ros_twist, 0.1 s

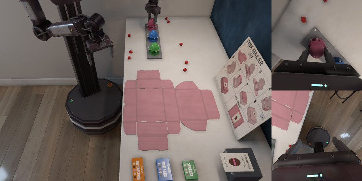R 375 1 985, 0 0 -100, 0 -100 0, 110. L 40 545 871, 0 0 -100, 98 18 0, 50. Base. Camera 1199 -263 1698, -57 33 -75, 50 86 -1

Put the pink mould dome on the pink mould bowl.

right_twist: {linear: {x: 0.000, y: 0.000, z: 0.000}, angular: {x: 0.00, y: 0.00, z: 0.00}}
right_gripper: {position: 0.110}
left_twist: {linear: {x: 0.002, y: -0.004, z: -0.029}, angular: {x: 0.00, y: 0.00, z: 0.00}}
left_gripper: {position: 0.048}
cmd_vel: {linear: {x: 0.000, y: 0.000}, angular: {z: 0.00}}
